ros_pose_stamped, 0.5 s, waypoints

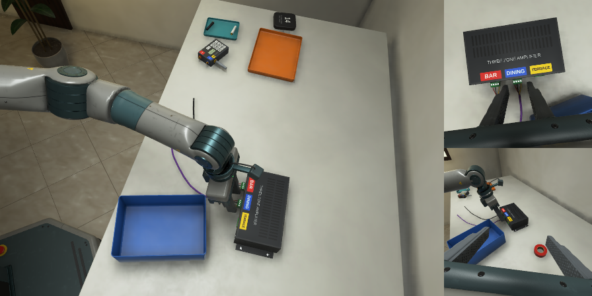R 506 -394 254, 78 38 -51, 34 -93 -16, 128. L 752 -155 45, 20 -16 -97, -60 -80 0, 41. Camera 559 -392 835, 25 43 -87, 91 -42 6
right_pose: {position: {x: 0.5057, y: -0.3939, z: 0.2544}, orientation: {x: -0.861, y: -0.112, z: -0.471, w: 0.156}}
right_gripper: {position: 0.1280}
left_pose: {position: {x: 0.7517, y: -0.1551, z: 0.0451}, orientation: {x: 0.941, y: -0.314, z: 0.122, w: 0.043}}
left_gripper: {position: 0.0415}

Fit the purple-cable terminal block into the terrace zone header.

right_pose: {position: {x: 0.5056, y: -0.3940, z: 0.2543}, orientation: {x: -0.861, y: -0.112, z: -0.471, w: 0.156}}
left_pose: {position: {x: 0.7530, y: -0.1570, z: 0.0330}, orientation: {x: 0.940, y: -0.315, z: 0.124, w: 0.044}}
